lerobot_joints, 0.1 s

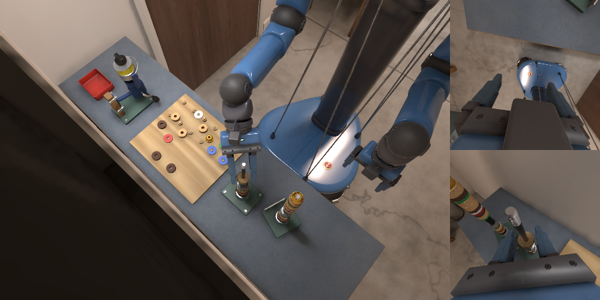R joints -15 10 97 28 -67 144, 587 16 188, 48 57 -67, 76 -65 0, 42. L joints 5 -14 125 0 -111 -5, 338 240 125, 0 0 -100, 0 -100 0, 94. Torso joints 726. Base. Camera 759 162 892, -25 -30 -92, -70 72 -5
{"right_j1.pos": -14.7, "right_j2.pos": 9.8, "right_j3.pos": 97.2, "right_j4.pos": 27.8, "right_j5.pos": -67.2, "right_j6.pos": 143.6, "right_grip.pos": 45, "left_j1.pos": 5.4, "left_j2.pos": -13.8, "left_j3.pos": 124.9, "left_j4.pos": 0.0, "left_j5.pos": -111.1, "left_j6.pos": -5.4, "left_grip.pos": 100, "t1.pos": 726.0, "forward.pos": 0.0, "left.pos": 0.0, "turn_left.pos": 0.0}

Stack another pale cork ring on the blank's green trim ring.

{"right_j1.pos": -14.4, "right_j2.pos": 9.3, "right_j3.pos": 98.0, "right_j4.pos": 27.9, "right_j5.pos": -67.5, "right_j6.pos": 143.4, "right_grip.pos": 47, "left_j1.pos": 5.4, "left_j2.pos": -13.9, "left_j3.pos": 125.0, "left_j4.pos": 0.0, "left_j5.pos": -111.1, "left_j6.pos": -5.4, "left_grip.pos": 100, "t1.pos": 726.0, "forward.pos": 0.1, "left.pos": 0.2, "turn_left.pos": 0.0}
